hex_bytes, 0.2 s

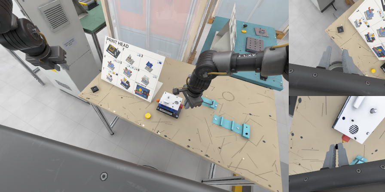R 225 597 353, 0 100 0, -27 0 96, 8. L -353 385 418, -6 92 38, 99 0 15, 27. Base. Head 14 55. Camera 1579, 0 82 57, 100 0 0

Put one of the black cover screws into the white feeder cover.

9788ED7C28027FE4F6FFF800800800800800800C1E800800800800800
